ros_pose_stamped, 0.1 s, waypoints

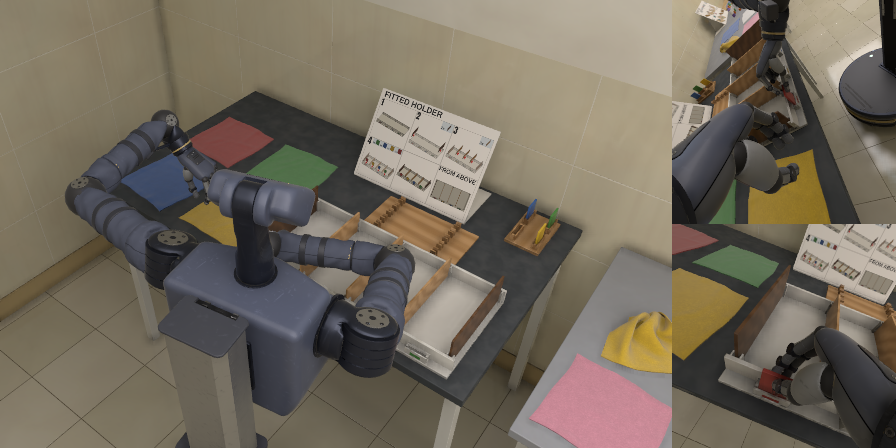R 441 218 73, 10 36 -93, 99 -15 5, 0, tips 14 39 125, 24 54 125, 7 54 126, -10 43 56, -22 42 51. L 449 450 184, 0 0 -100, 2 100 0, 26, tips 15 -27 124, 23 -68 125, 6 -67 125, -10 -40 66, -21 -39 59. Base. Camera -655 -510 1336, 67 33 -66, 46 -89 2
right_pose: {position: {x: 0.4410, y: 0.2178, z: 0.0733}, orientation: {x: -0.742, y: -0.643, z: -0.159, w: 0.107}}
right_gripper: {position: 0.0004}
right_thumb: {thumb_x: 0.0142, thumb_y: 0.0386, thumb_z: 0.1249}
right_index: {index_x: 0.0235, index_y: 0.0541, index_z: 0.1249}
right_middle: {middle_x: 0.0072, middle_y: 0.0540, middle_z: 0.1262}
right_ring: {ring_x: -0.0103, ring_y: 0.0431, ring_z: 0.0562}
right_little: {little_x: -0.0221, little_y: 0.0423, little_z: 0.0508}
left_pose: {position: {x: 0.4490, y: 0.4499, z: 0.1835}, orientation: {x: 0.009, y: 1.000, z: -0.002, w: 0.001}}
left_gripper: {position: 0.0257}
left_thumb: {thumb_x: 0.0147, thumb_y: -0.0266, thumb_z: 0.1241}
left_index: {index_x: 0.0233, index_y: -0.0675, index_z: 0.1252}
left_middle: {middle_x: 0.0065, middle_y: -0.0669, middle_z: 0.1251}
left_ring: {ring_x: -0.0101, ring_y: -0.0399, ring_z: 0.0660}
left_little: {little_x: -0.0210, little_y: -0.0390, little_z: 0.0594}
base: {forward: 0.0000, left: 0.0000, turn_left: 0.000}

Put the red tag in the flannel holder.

right_pose: {position: {x: 0.4408, y: 0.2178, z: 0.0710}, orientation: {x: -0.742, y: -0.643, z: -0.159, w: 0.108}}
right_gripper: {position: 0.0009}
right_thumb: {thumb_x: 0.0154, thumb_y: 0.0619, thumb_z: 0.1159}
right_index: {index_x: 0.0210, index_y: 0.0424, index_z: 0.1200}
right_middle: {middle_x: 0.0058, middle_y: 0.0440, middle_z: 0.1212}
right_ring: {ring_x: -0.0106, ring_y: 0.0426, ring_z: 0.0560}
right_little: {little_x: -0.0217, little_y: 0.0423, little_z: 0.0507}
left_pose: {position: {x: 0.4481, y: 0.4507, z: 0.1828}, orientation: {x: 0.009, y: 1.000, z: -0.002, w: 0.001}}
left_thumb: {thumb_x: 0.0149, thumb_y: -0.0258, thumb_z: 0.1238}
left_index: {index_x: 0.0232, index_y: -0.0679, index_z: 0.1251}
left_middle: {middle_x: 0.0064, middle_y: -0.0669, middle_z: 0.1251}
left_ring: {ring_x: -0.0102, ring_y: -0.0401, ring_z: 0.0658}
left_little: {little_x: -0.0213, little_y: -0.0390, little_z: 0.0584}
base: {forward: -0.0001, left: 0.0000, turn_left: -0.001}
